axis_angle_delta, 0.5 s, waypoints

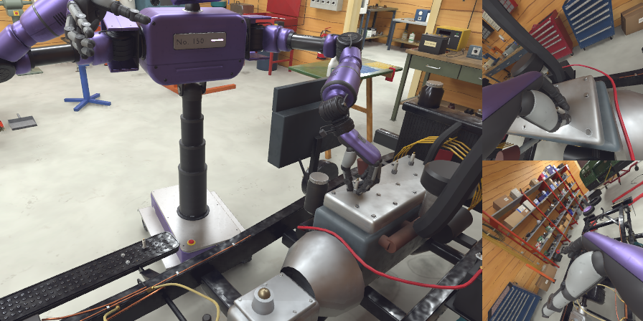R 623 -460 1493, 85 45 -27, 43 -89 -14, 168, tips 26 -19 216, 37 182 218, 7 183 219, -22 184 213, -49 181 180. L 914 357 894, 1 -3 -100, -78 -62 1, 10, tips 25 -63 217, 37 -99 219, 6 -99 219, -22 -96 213, -48 -99 191. Camera 1799 -674 1677, -77 43 -47, 46 88 5

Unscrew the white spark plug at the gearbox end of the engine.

right position: 0.0 0.0 -0.1; rotation: 0.31 -0.26 0.91 0.2; thumb: 0.0 0.0 0.0; index: 0.0 0.0 0.0; middle: 0.0 0.0 0.0; ring: 0.0 0.0 0.0
left position: 0.4 0.3 0.1; rotation: 0.02 0.03 1.00 50.9; gripper: 0.0; thumb: 0.3 -2.2 -0.7; index: -0.1 1.0 -0.3; middle: 0.1 0.7 -0.3; ring: 0.0 0.0 0.0; little: 0.0 0.0 0.0
